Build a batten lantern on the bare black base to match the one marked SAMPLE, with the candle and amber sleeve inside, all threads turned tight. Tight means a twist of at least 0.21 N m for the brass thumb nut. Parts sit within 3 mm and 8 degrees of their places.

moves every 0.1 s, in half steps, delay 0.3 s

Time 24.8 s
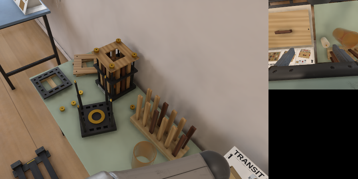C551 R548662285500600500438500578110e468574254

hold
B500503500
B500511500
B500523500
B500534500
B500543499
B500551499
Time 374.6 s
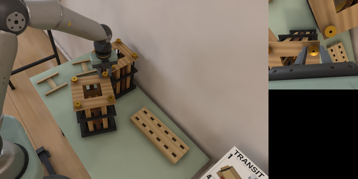C551 R477675414500600500586500550036e432564356

R500500500500394500500
R500500500500392500500
R500500500500394500500e529504480
R500500500500394500500
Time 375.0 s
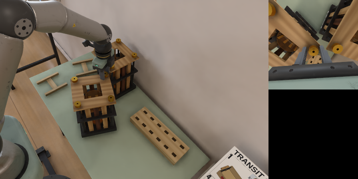C551 R477675414500600500522500598036e437564352

R500500500500394500500
R500500500500394500500
R500500500500394500500
R500500500500394500500
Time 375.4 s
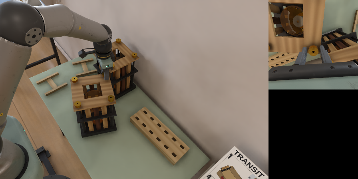C551 R477675414500600501443500582036e443565347

R500500500500392498500
R500500500500392498500e533512479
R500500500498394500500
R502502500500394500500
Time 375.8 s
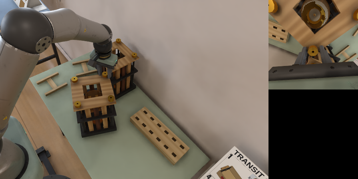C551 R477675414500600501401500514036e448566344

R500502500500394500500
R500500500500394500500
R500500500500394500500
R500500500500394500500
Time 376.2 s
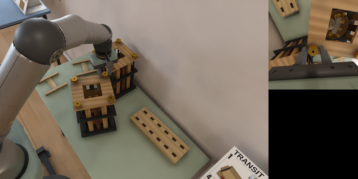C551 R477675414500600500423500436036e455570339

R500500500500394500500
R500500500500396500500e534526481
R500500500500408500500
R500500500500428500500
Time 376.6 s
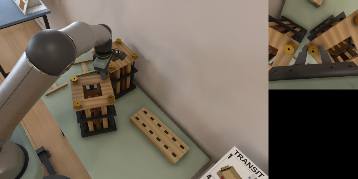C551 R477675414500600500494500400036e462574335

R500500500500460500500
R500500500500492500482
R500502500500530500500
R498502500500560500500
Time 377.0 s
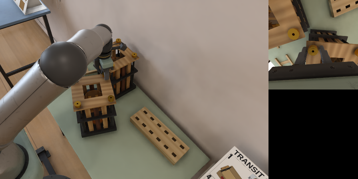C551 R477675414500600500546500411036e467578332

R500500500500584500500
R500500500500600500500e474480514
R500500498500606500500
R500500498500608500490
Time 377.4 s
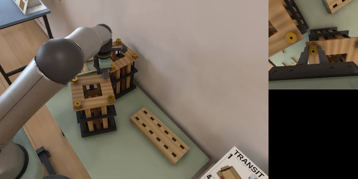C551 R477675414500600500507500400025e463575335

R500500498500608500500
R500500498500606500500
R500500498500606500500
R500500498500608500500
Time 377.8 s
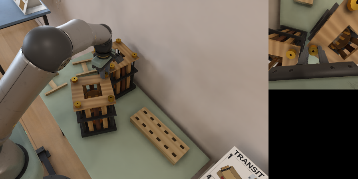C551 R477675414500600500432500427025e456570339

R500500498500608500500
R498500498500606500500
R498500498500606500500e478492513
R498500498500606500500
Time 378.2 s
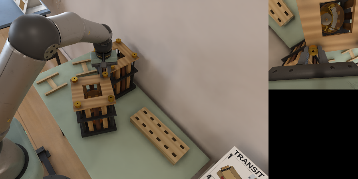C551 R477675414500600500400500501025e449567343

R498500498500606500500
R498500498500606500500
R498500498500606500500
R498500498500608500500
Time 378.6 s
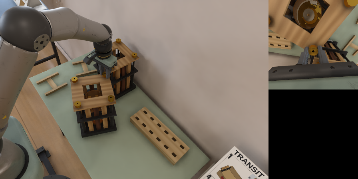C551 R478675414500600500432500574025e444565347

R498500498500608500500
R498500498500606500500
R498500498502606500500
R498500498502606500500
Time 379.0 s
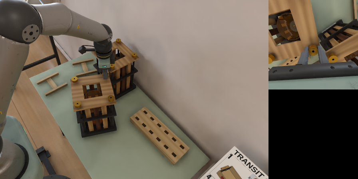C551 R478675414500600500508500600025e438564351

R498500500500606500500
R498500500500608500500
R498500500500608500500e480498513
R498500500500604500500
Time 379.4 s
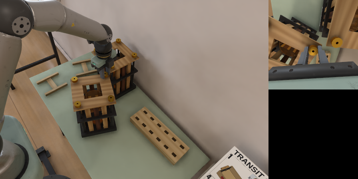C551 R477675414500600500579500562025e432564355

R498500500500590500500
R498500500500572500500
R498500500500542500500
hold
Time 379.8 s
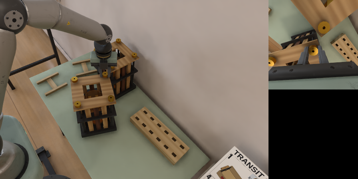C551 R477675414500600500599500489025e428564359

hold
R498498500500470500511
R498500500500436500500
R500500500500412500500
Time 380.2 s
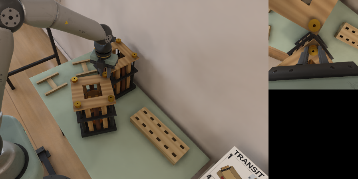C551 R477675414500600500596500471025e427564360

R502500500500398500500
R500500500500394500500
R500498500500394500500
R500500500500394500500
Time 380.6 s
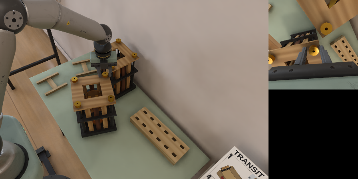C551 R477675414500600500595500532036e430564357

R500500500500394500500e529502478
R500500500500394500500
R502500498500394500500
R500500500500394500500
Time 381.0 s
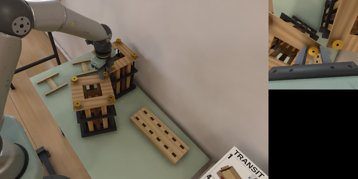C551 R477675414500600500541500591036e436564353

R500500500500394500500
R500500500498394500500
R500500500498394500500
R500500500500394500500
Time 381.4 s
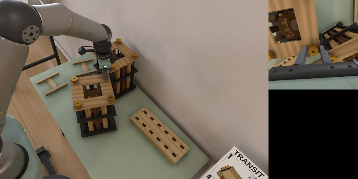C551 R477675414500600501461500592036e441564348

R500500500500392500500
R500502500500392500500e533510479
R500502500500394500500
R500500500500396500500
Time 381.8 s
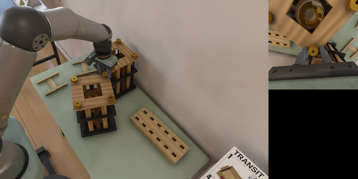C551 R477675414500600500406500533036e447566345

R500500500500394500500
R502500500500392500500
R500500500500394500500
R498500500500394500500e533520479
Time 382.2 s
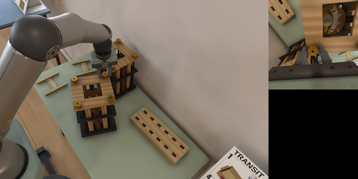C551 R477675414500600500411500454036e453569340

R500500500500394500500
R502500500500394500500
R500500500500396500500
R500500500500410500500
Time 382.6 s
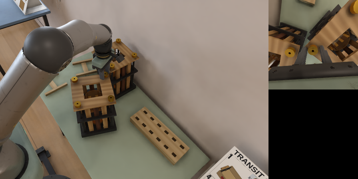C551 R477675414500600500474500404036e461573336

R500500500500428500500
R500502500500458500500
R500500500500492500482
R498500500500530500500e496496501
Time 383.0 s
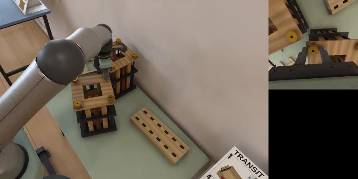C551 R477675414500600500541500409036e466577333

R500500500500560500500
R500500500500584500500
R500500500500602500500
R500500498500606500490
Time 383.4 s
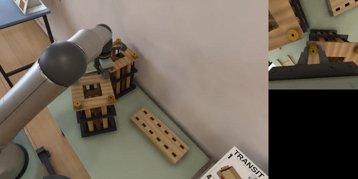C551 R477675414500600500525500403026e465577333

R500500498500606500500
R500500498500606500500
R500500498500608500500
R500500498500608500500
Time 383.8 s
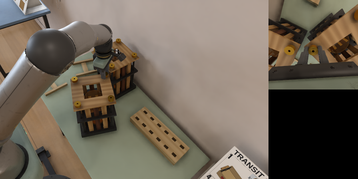C551 R477675414500600500448500414026e458571338

R500500498498606500500e474488516
R500500498498606500500
R500500498500606500500
R498500498500606500500
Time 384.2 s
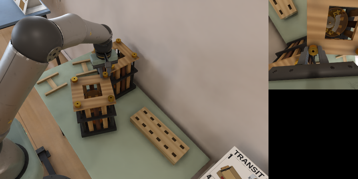C551 R477675414500600501402500480026e451568342

R498500498498608500500
R498500498498608502500
R498500498500606500500
R500498498500606500500
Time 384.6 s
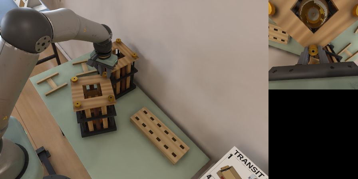C551 R477675414500600500419500559026e445565346

R498498498500606500500
R498498498500606500500e480496513
R498498498500606500500
R498498498500606500500
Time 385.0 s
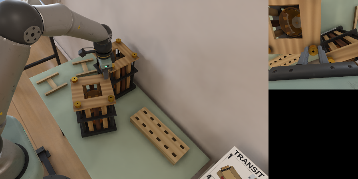C551 R477675414500600500498500600025e439564350

R498498498500608500500
R498498498500606500500
R498498498500606500500
R498498498500608500500
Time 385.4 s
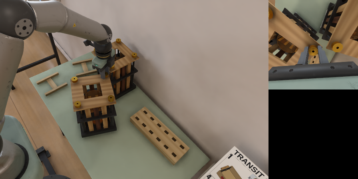C551 R477675414500600500565500576025e434564354

R498498498500604500500
R498498498500590500500
R498498498500574500500
R498498498500542500500
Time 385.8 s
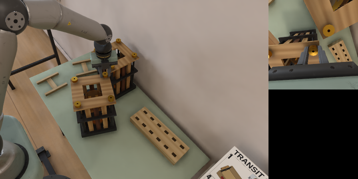C551 R477675414500600500600500505025e429564358

hold
hold
R500500500500500500500
hold
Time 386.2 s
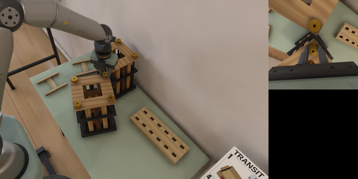C551 R477675414500600500596500471025e426564360

hold
hold
R500498498500468500511
R498498498500436500500
R498498498500414500500
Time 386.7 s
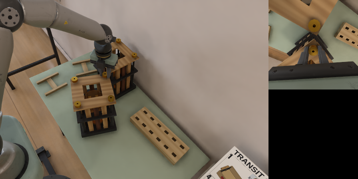C551 R477675414500600500595500470025e426564360

R500500500500400500500
R502500500500394500500
R500500500500394500500
R500500500500394500500
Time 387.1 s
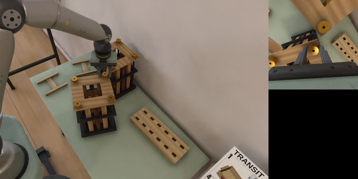C551 R477675414500600500598500522036e430564357

R500500500500394500500
R500500500500394500500
R500500500500392500500
R500500500500392500500e529504480
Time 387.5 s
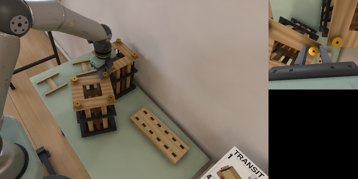C551 R477675414500600500550500586036e435564353

R500500500498394500500
R500500500498394500500
R500502500500394500500
R500500500500394500500
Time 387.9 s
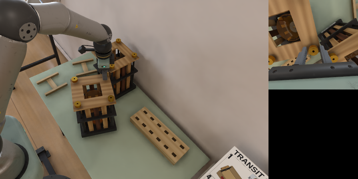C551 R477675414500600500470500595036e441564349

R500500500500394500500
R500500500500394500500
R500500500500394500500e533512479
R500500500500394500500
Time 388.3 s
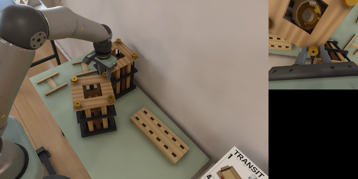C551 R477675414500600500410500543036e446566345

R500500500500394500500
R498500500500394500500
R500500500500394500500
R500502500500394500500
